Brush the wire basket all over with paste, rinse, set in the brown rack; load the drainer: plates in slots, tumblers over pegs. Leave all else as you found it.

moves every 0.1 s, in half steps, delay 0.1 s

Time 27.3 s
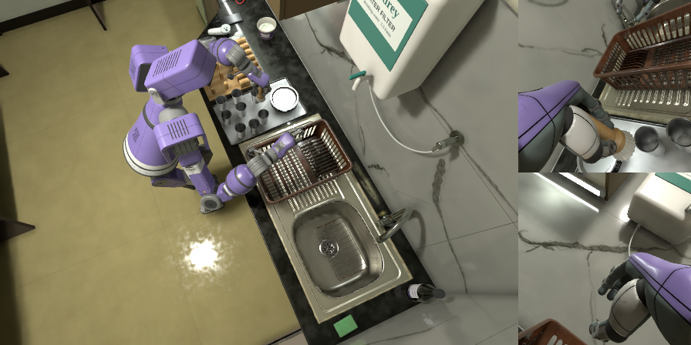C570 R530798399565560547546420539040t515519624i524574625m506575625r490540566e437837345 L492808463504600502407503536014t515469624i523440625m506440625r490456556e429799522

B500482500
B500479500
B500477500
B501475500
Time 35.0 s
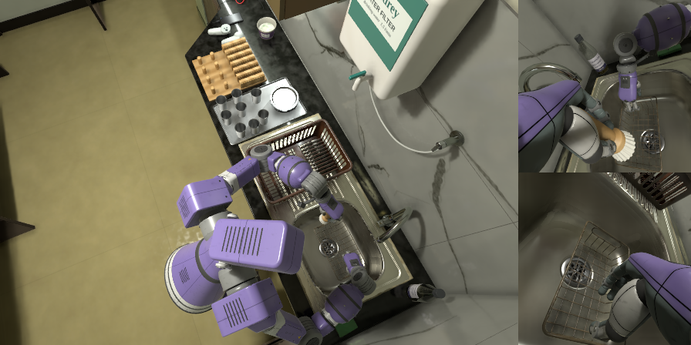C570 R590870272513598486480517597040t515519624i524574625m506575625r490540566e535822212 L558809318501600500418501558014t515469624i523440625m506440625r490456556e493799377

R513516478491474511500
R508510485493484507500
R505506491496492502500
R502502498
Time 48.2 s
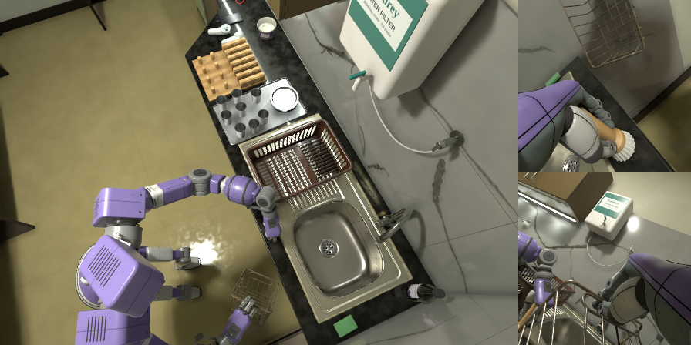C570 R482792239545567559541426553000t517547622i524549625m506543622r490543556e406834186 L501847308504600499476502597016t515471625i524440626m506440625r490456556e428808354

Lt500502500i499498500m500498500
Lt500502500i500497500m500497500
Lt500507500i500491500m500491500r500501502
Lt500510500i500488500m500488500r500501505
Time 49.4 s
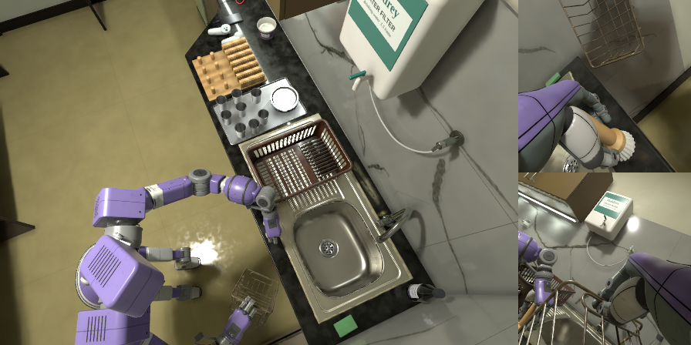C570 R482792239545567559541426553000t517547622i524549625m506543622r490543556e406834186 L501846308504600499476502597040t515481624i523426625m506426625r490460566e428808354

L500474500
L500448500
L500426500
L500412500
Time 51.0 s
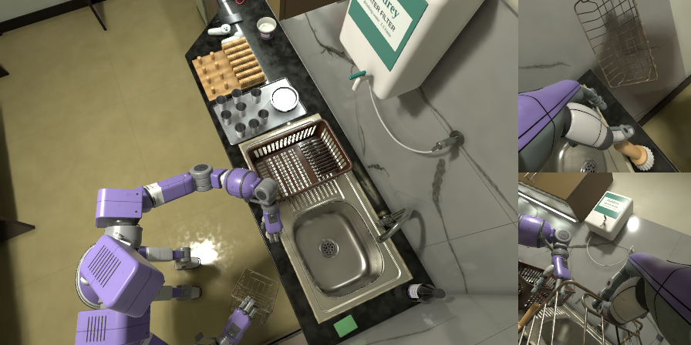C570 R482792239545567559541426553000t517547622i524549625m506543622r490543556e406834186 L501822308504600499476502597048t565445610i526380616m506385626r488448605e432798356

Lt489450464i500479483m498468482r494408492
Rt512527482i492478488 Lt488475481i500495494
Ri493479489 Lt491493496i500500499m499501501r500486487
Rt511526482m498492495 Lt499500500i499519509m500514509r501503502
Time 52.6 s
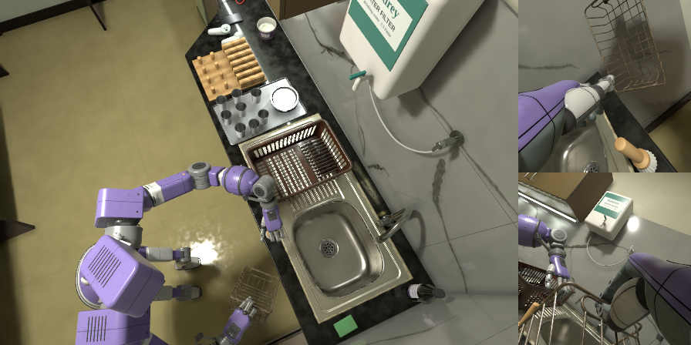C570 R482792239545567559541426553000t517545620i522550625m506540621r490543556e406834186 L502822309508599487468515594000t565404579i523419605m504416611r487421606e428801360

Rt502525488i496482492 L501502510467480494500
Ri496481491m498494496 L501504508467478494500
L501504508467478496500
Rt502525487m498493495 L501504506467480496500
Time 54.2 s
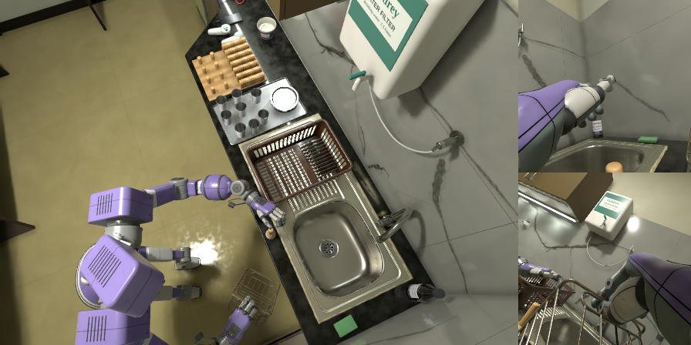C570 R482792239545567559541426553000t517548621i526549625m505540620r490543556e406834186 L504822308544549425432573508000t565404579i523419605m504416611r487421606e397834353

Ri492482491m499494497 L501506494468480504500
Rm499495497 L501506494468478504500
L501506496468478504500
Rt504524486i492481490 L503506496468478504500e477520461
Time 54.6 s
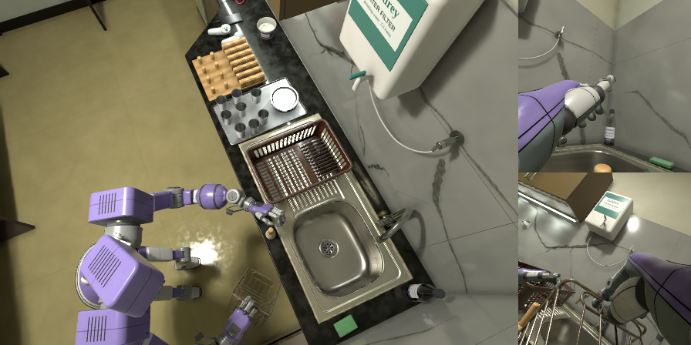C570 R482792239545567559541426553000t516548621i525550626m505539620r490543556e406834186 L505823307555532423431569480000t565404579i523419605m504416611r487421606e391840345

Ri493480490m499496498 L503506494468478504500
L503506496468478506500
L504508498468478506500
L504508498468478506500
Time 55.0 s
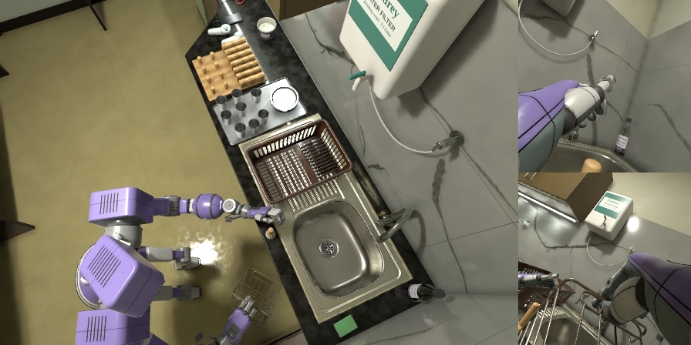C570 R482792239545567559541426553000t517548621i525550626m505539620r490543556e406834186 L506823306567517427434558453000t565404579i523419605m504416611r487421606e387844335

L504508498469478508500
Rt504524486 L506508499471478508500
Rm499497499 L506512501471476508500
L506514503471476510500
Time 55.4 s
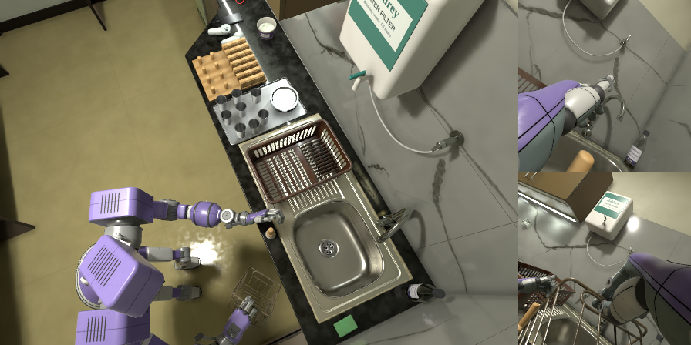C570 R482792239545567559541426553000t517548621i525550626m505539620r490543556e406834186 L508825307578505437441541430000t565404579i523419605m504416611r487421606e385845334

L506514503471478510500e505500493
L509514507473478509500e512498497
Rt504525486 L509516509471476512500e516498498
Rm500498499 L512518513471474514500e520496500
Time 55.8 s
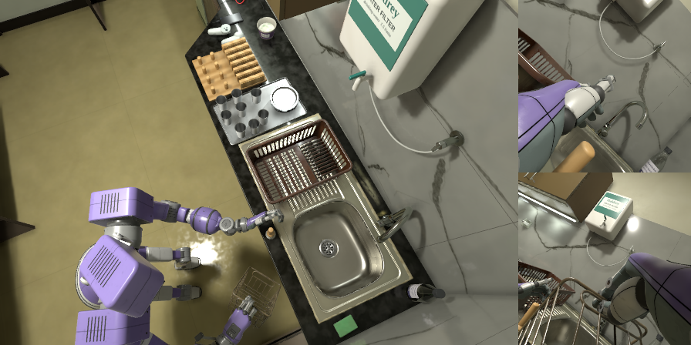C570 R482793239545567559541426553000t517548621i525550626m505539620r490543556e406834186 L510828309587499451452519414000t565404579i523419605m504416611r487421606e387844332

L512518515473476513500e524494501
L510516515479480511500e522494501
Ri493479490m500497499 L508512513485484508500e516496500
L505506507
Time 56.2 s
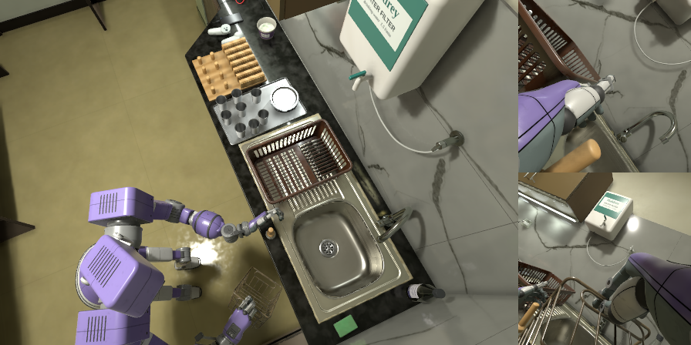C570 R482793239545567559541426553000t515550621i524550626m505539620r490543556e406834186 L512831312594500465465502406000t565404579i523419605m504416611r487421606e391843332

L502502502496496502500
Rm500498499
Rt506524486 L500500502500500500500
hold
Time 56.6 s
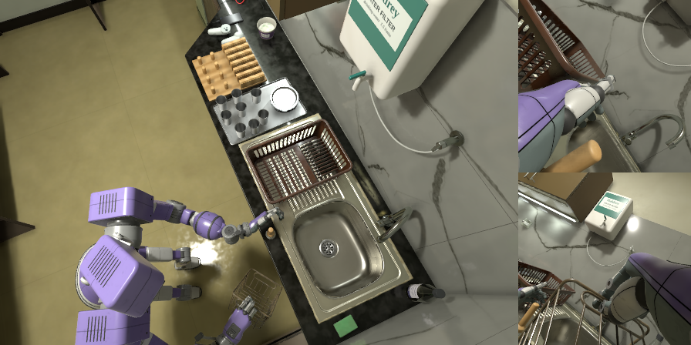C570 R482792239545567559541426553000t515549621i524550626m505538620r490543556e406834186 L513832313594500467467500406000t565404579i523419605m504416611r487421606e392843332

Rm500499500 L500500500
L499502494
L500506484e506498501
Rt506524485 L505512471e516494502
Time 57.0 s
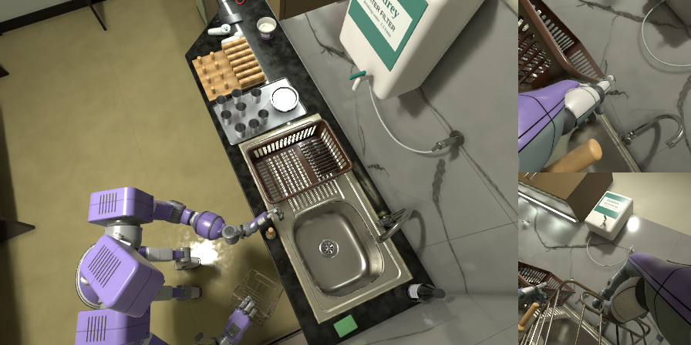C570 R482792239545567559541426553000t515550621i524549625m505538620r490543556e406834186 L513833311594500467467500406000t565404579i523419605m504416611r487421606e392843332

L507514461e522492497
Ri493479489 L507514459e524492497
L506510463e524492499
L505504473e521492504
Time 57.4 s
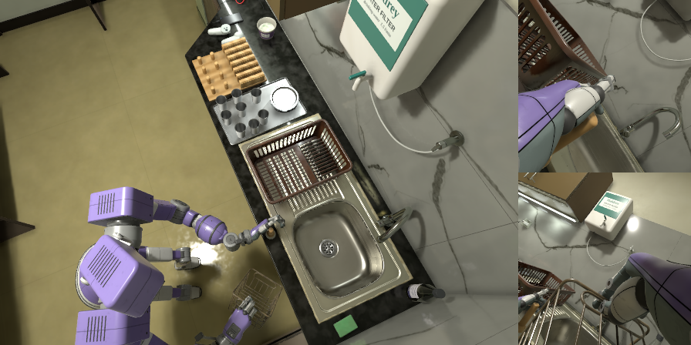C570 R482793239545567559541426553000t515550621i524549625m505538620r490543556e406834186 L514835303594500467467500406000t565404579i523419605m504416611r487421606e397842331

L502502484e515494504
Le507496505
Rt506524485 L500500498
hold
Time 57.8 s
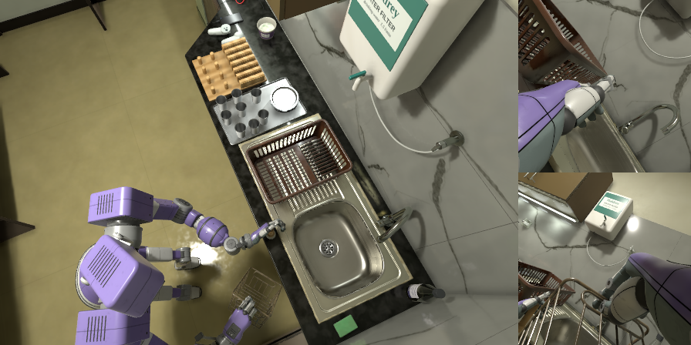C570 R482792239545567559541426553000t515550621i524549625m505538620r490543556e406834186 L514836301594500467467500406000t565404579i523419605m504416611r487421606e399841332

Rm500500501
Li500503499m500504499r500504498
Rt507524485 Li499513493m500514492r500514492
Lm500514492
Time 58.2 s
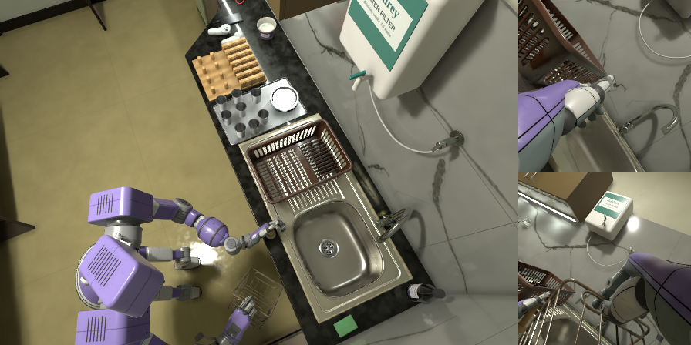C570 R482792239545567559541426553000t516550621i524549625m505538620r490543556e406834186 L514836301594500467467500406000t565404579i523424603m504421609r487426603e399841332

Li500512492m500513491r501512491
Li500510491m501511490r501510490
Li500509491m501510490r501509490
Li500508490m500509489r500508489
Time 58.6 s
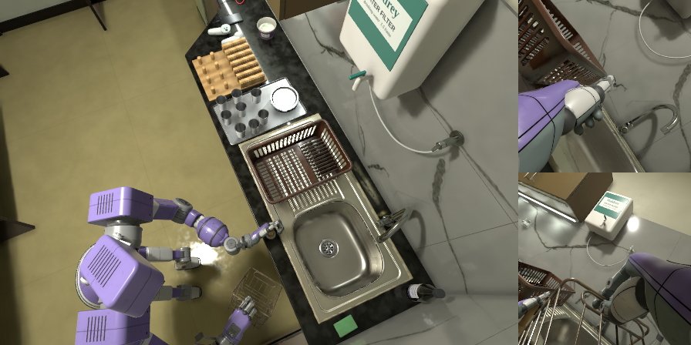C570 R482792239545567559541426553000t516550621i524549625m505538620r490543556e406834186 L514836301594500467467500406000t565404579i522439591m505438596r488442590e399841332

Rt507525485 Li500506490m500507489r500507489
Rm500501501 Li500506490m500507489r500506489
Li500506489m500507488r500506489
Li500506489m500507488r500506488
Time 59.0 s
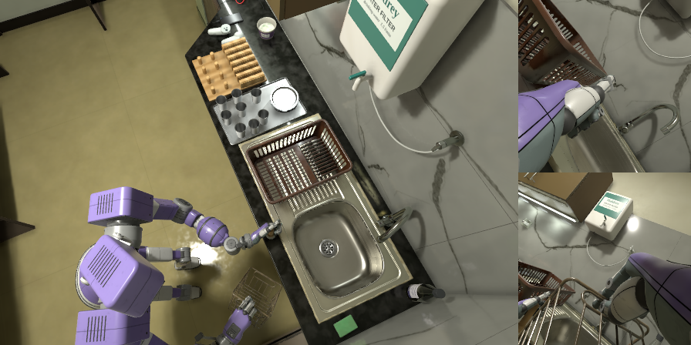C570 R482792239545567559541426553000t516550621i524549625m505539620r490543556e406834186 L514836301594500467467500406000t565404579i522447579m505447582r488450577e399841332

Ri492479489 Li500505489m500505488r500505488
Lt499500500i500499500m500499500r500500501
Lt498499500i500500499m500500499r500499500
Lt496498500i500500499m500500499r500500499
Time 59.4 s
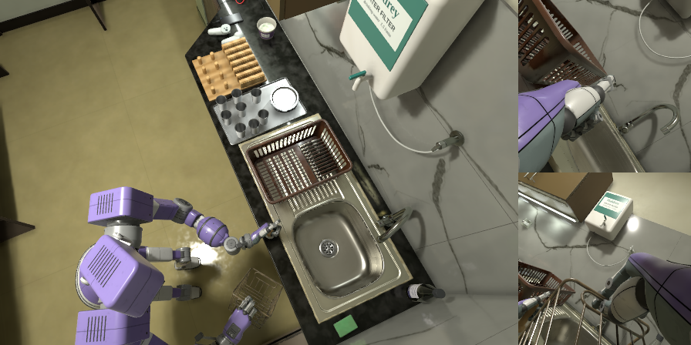C570 R482792239545567559541426553000t516550620i525549625m505539620r490543556e406834186 L514836301594500467467500406000t564404579i522449573m505450575r488453571e399841332

Lt495498499i500500498m500500498r500500499
Ri491479489 Lt495498499i500500498m500500498r500500498
Lt496498499i500500498m500500498r500500498
Rt507524485 Lt496498499i500500497m500500497
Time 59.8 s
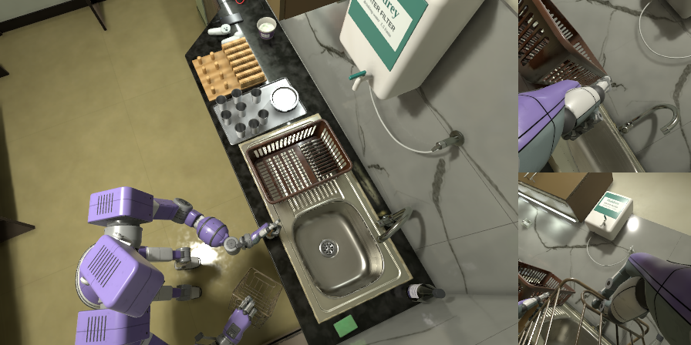C570 R482792239545567559541426553000t516550620i525549625m505539620r490543556e406834186 L514836301594500467467500406000t558402579i522450571m505450572r488453569e399841332

Lm500500497r500500497
Li500500497m500500497
Lt498500500m500500497r500500497
Rt508525484 Li500500497m500500497
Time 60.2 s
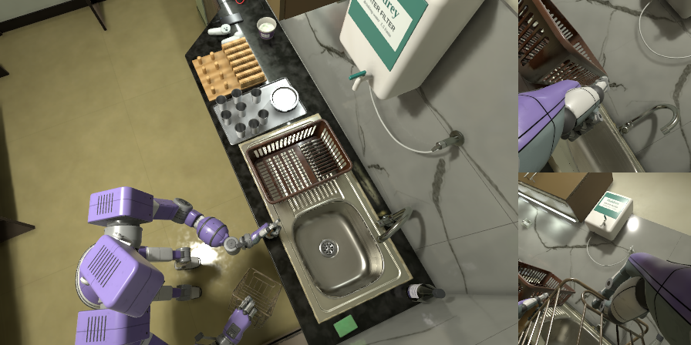C570 R482792239545567559541426553000t516550620i525549625m505539620r490543556e406834186 L514835301594500467467500406000t555400578i522451570m505451570r488454567e399841332

Lt499500500m500500497
Ri491478488 Li500500497m500500497r500500497
Lm500500497
Lm500500497
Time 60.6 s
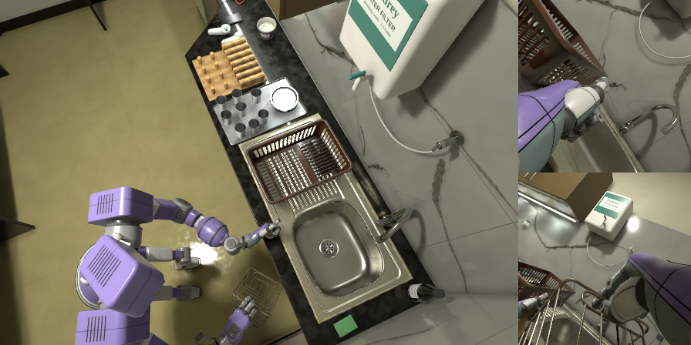C570 R482792239545567559541426553000t516551620i525548625m505539620r490543556e406834186 L514835301594500467467500406000t554400578i522452568m505452568r488455565e399841332

Li501500497m500500497r500500497
Rm500501502 Lm500500497
Lm500500497
Li500500497m500500497
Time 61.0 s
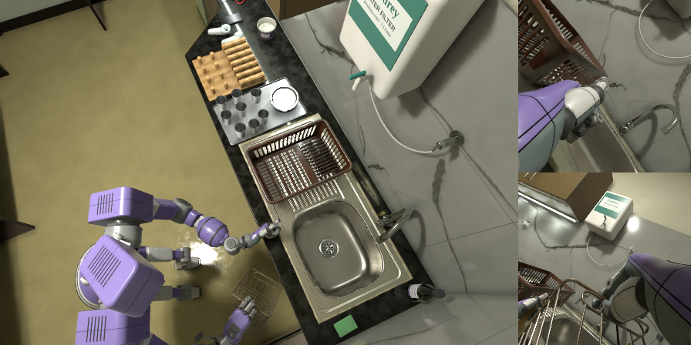C570 R482792239545567559541426553000t516550620i525548625m505539620r490543556e406834186 L514836301594500467467500406000t554400578i523453568m505453567r488456564e399841332

L500496500m500500497r500500497
L500488500i500500497m500500496
L500470500i500500497
L500452500502498498500r500500497
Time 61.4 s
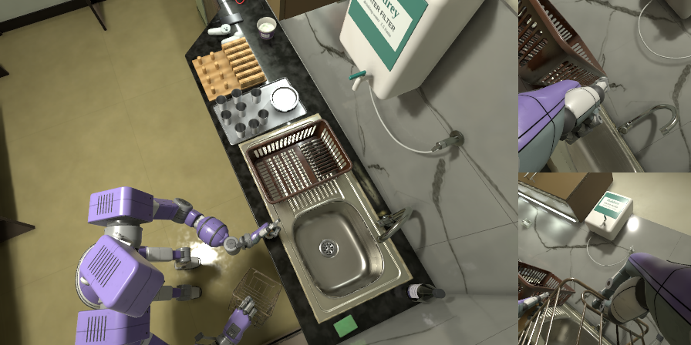C570 R482793239545567559541426553000t516550620i525548625m505539620r490543556e406834186 L514832301594500466466500406000t554400578i523454567m505454566r488457563e400840332

L500440500502496498500i500500497m500499496
L498434500
L495432511502498498500i500499497m500499496
Rt509525484 L489430526502496498500t502501500i500499496m500499496r500499497e511492521
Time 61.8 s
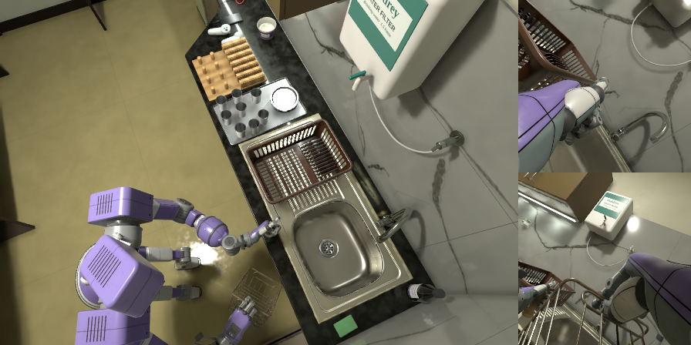C570 R482792239545567559541426553000t516550620i525548625m505539620r490543556e406834186 L514819302595499468468501405000t554400578i522455566m505455565r488458562e402840332

L483432540501494496500t505502501e504490532
L478438551501494496500t508503502m500499496
L475444561501496496500i500499496r500499497
L472448566502496498500
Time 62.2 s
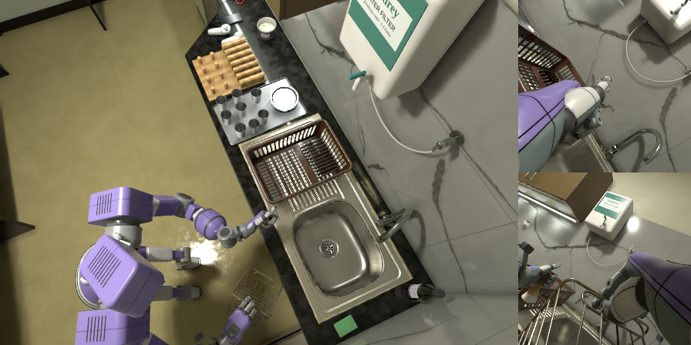C570 R482792239545567559541426553000t516550620i525548625m505539620r490543556e405834186 L510805312596497472472503404000t562403580i522456565m505456565r488458561e401838340

L472448566502496498500t502501500m500499496
L472448566502496498500i501499496r500499497
Rm500502502 L472450568501496496500
Ri491477488 L472452564
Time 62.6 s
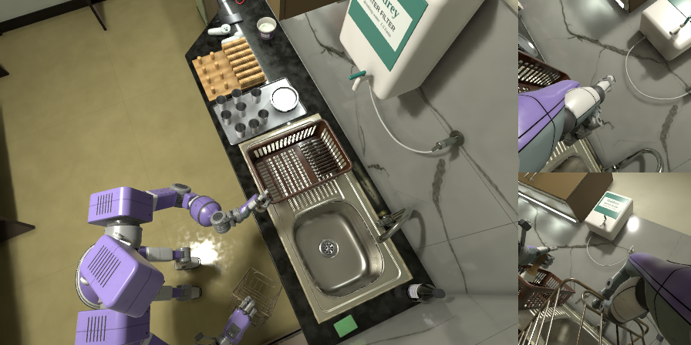C570 R482792239545567559541426553000t516550620i525548625m505539620r490543556e405834186 L504794327597495475475505403000t564404580i523457564m505457564r488459560e398834351

L478460551500498498500i500499496m500498496r500499497
Rt509526483 L486470536500496498500
L492484519
Lm500498496
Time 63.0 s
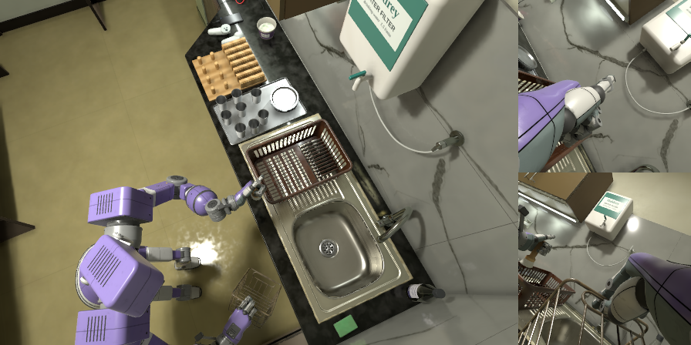C570 R482792239545567559541426553000t516550620i525548625m505539620r490543556e405834186 L500788335597494476477505403000t565405580i522458563m505457563r488460559e396832357

Lr499499497
L500500500
Lm500498496
R505500509502498500500 Li500498496r500499497
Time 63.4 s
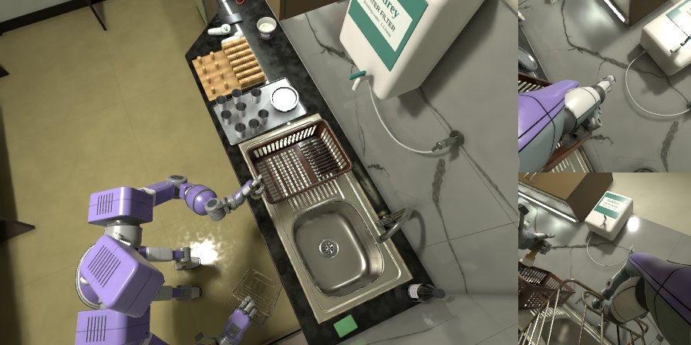C570 R482792239545567559541426553000t516550620i525548625m505539620r490543556e405834186 L500787336597494477477505403000t565405580i522458563m505458563r488460558e396832357

R515504522504498500500
R527506541508496497500i491477487 Lm500498496
R539506558510494497500 Li500498496r500499497
R545504567512492497500t510526483 Lm500498496
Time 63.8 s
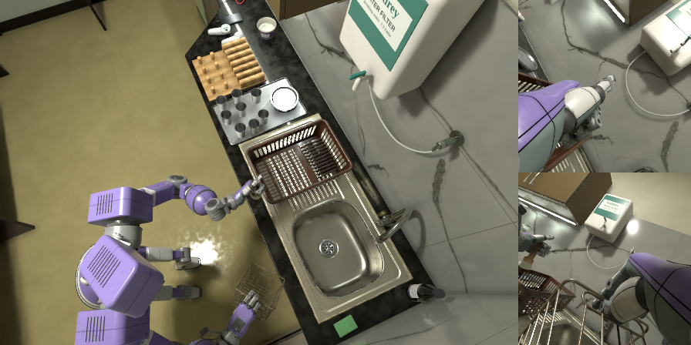C570 R487794248544564563539423551000t516551620i524548625m505539620r490543556e410835192 L500787336597494477477505403000t565405580i522458562m505459562r488461557e396832357

R543500571511492495500
R541498574511492495500 Li501498496m500498496r500499497
R541498572511492495500e534500560
R541498572511494495500e532498563 Lm500497496
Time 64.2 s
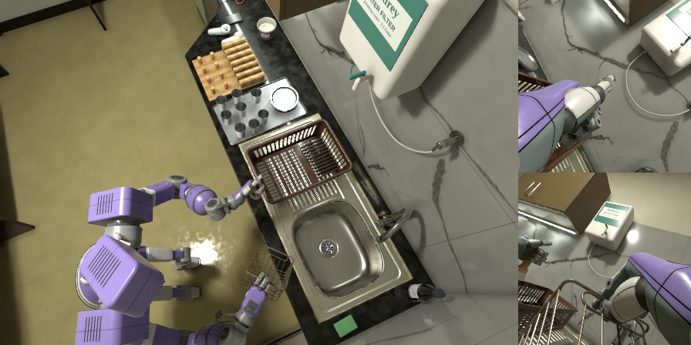C570 R497794263541557571533418547000t516551620i524548625m505539620r490543556e418835203 L500787336597494477477505403000t565405580i522459561m505459561r488461556e396832357

R541498572511494495500e532492548 Li500498496m500497496r500498497
R539498574511492495500e534484528
R537498572511492495500e536478514
R537502570511492495500e535476510 Lm500497496r500499497
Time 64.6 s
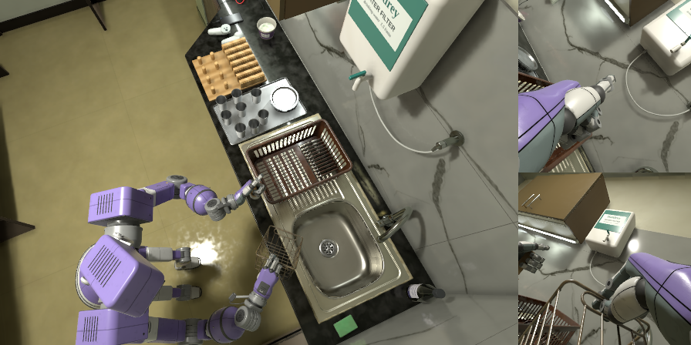C570 R505793280539549578527413542000t516551620i524548625m505539620r490543556e425832211 L500787336597494477477505403000t565405580i522460561m505459561r488461555e396832357

R535510568509492495500e534476514
R527514553507494495500e526480513
R517516536506496497500e517486506 Lm500497496
R508510517e508492501 Lr500498497
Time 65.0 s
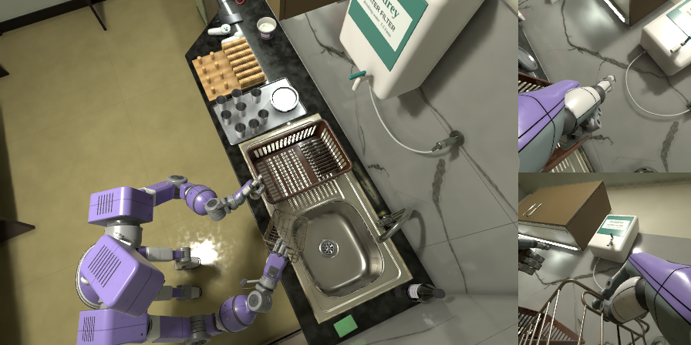C570 R511796292536544582523410538000t516551620i524548625m505539620r490543556e431827213 L500787336597494477477505403000t565405580i522460561m505460560r488462554e396832357

R502504504e502496500
R500500500500498498500t510526482e500498500
Li500498497m500497496
R500498498 Lm500497496r500498497
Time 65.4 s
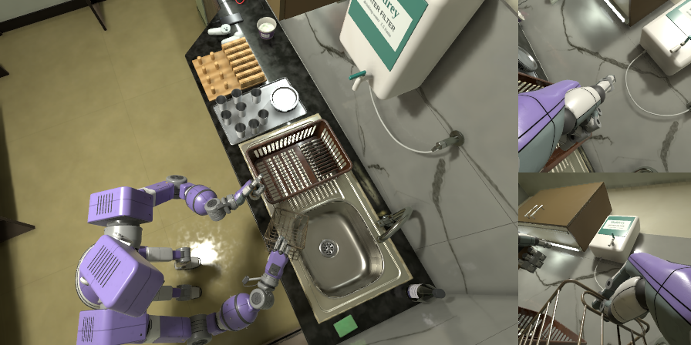C570 R512796293536544583522410538000t516551620i524548625m505539620r490543556e431827213 L500788336597494477477505403000t565405580i522460560m505460559r488462553e396832357

hold
hold
R498506500502500502500 Lm500497496
R498514498e497504492
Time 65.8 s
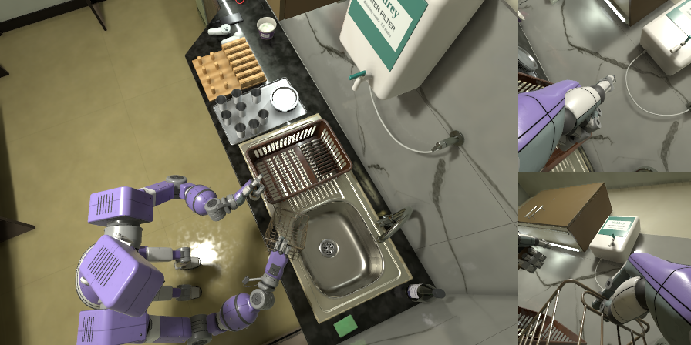C570 R512797292535544583522410538000t516551620i524548625m505539620r490543556e431827213 L500787336597494477477505403000t565405580i522460559m505461559r488463552e396832357

R498522496500498502500 Lm500497496r499498497
R495528489500496502500 Lm500497496
R491530477496498502500i491477487
R490530465492500503500 Lm500497496r500498497
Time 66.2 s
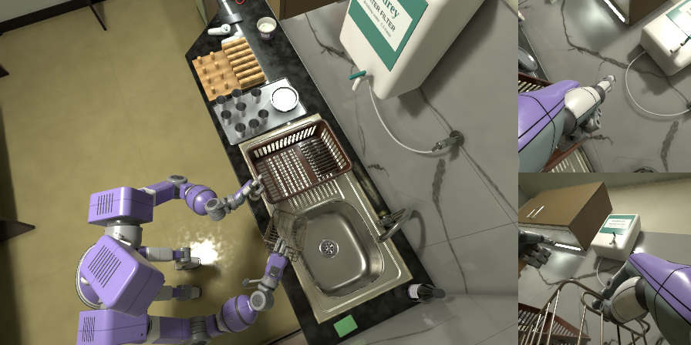C570 R510803290533545583523411539000t516551620i524548625m505539620r490543556e429828210 L500787336597494477477505403000t565405580i522460559m505461558r488463551e396832357

R489530459488500503500
R489534457486498504500t511526483i492478488m499495496 Lm500496496
R487536459486498504500
R489534461488500503500 Lm500496496
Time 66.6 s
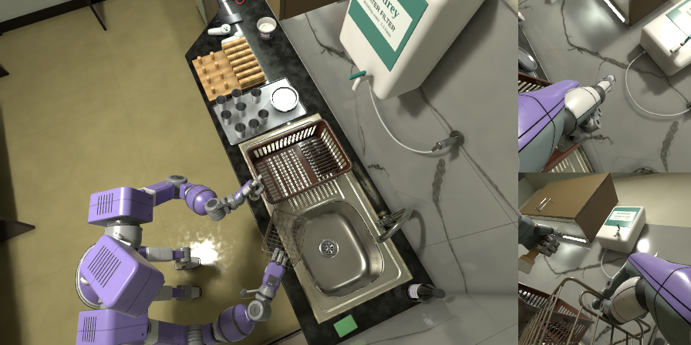C570 R508810281532553579525415547000t516551620i524548625m505538619r490543556e426829202 L500787336597494477477505403000t565405580i522460559m505461558r488463551e396832357

R489538461488500503500
R489540463488500503500i492478488
R492540465486500504500
R492542467486500504500
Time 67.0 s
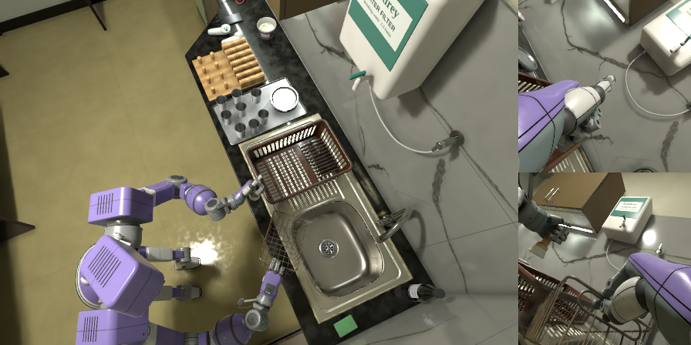C570 R506819272530561573528421554000t516551620i524548625m505538619r490543556e422830196 L500788336597494477477505403000t565405580i522460559m505461558r488463551e396832357

R492544469486500504500
R492546469486500504500
R492546471488500503500
R493548475488500503500
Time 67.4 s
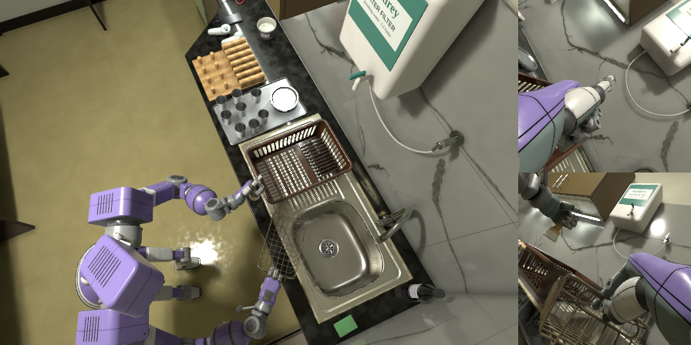C570 R504829265529568567530427562000t516551620i524548625m505538619r490543556e419830191 L500787336597494477477505403000t565405580i522460559m505461558r488463551e396832357

R493548479486500504500
R493550479486500504500
R496550480486500504500
R496550482488500503500
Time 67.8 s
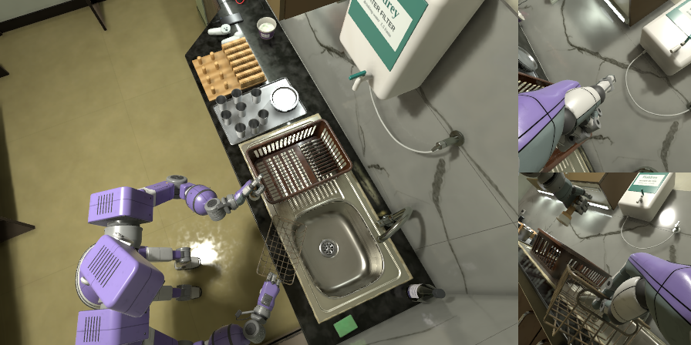C570 R502840261527575560532434568000t516551620i524548625m505538620r490543556e416830189 L500787336597494477477505403000t565405580i522460559m505461558r488463551e396832357

R497538488490500501500e497496490
R497528492492500501500i491477487m499496498
R500516496
hold
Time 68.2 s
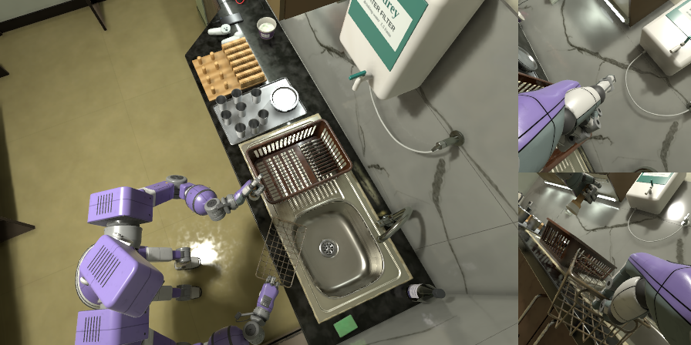C570 R501845259527578557531437571000t517551620i525548625m505540619r490543556e415830188 L500787336597494477477505403000t565405580i522460559m505461558r488463551e396832357

R502508498499500504500t511526483m499495498
hold
hold
R502506500t509520488i493483491m499496498
R502502500500500502500t503507497i497494498m500498500
